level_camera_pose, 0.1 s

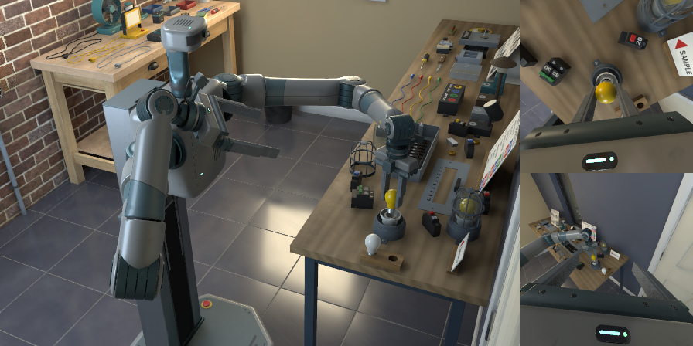R -14 598 1124, 83 43 35, 27 23 -93, 128. L 380 1028 1450, 0 100 0, 64 0 -77, 44. Base. Camera 1155, -2 53 85, 100 4 0
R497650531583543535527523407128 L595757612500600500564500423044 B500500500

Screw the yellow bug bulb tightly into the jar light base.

L595757612500600500564500423037
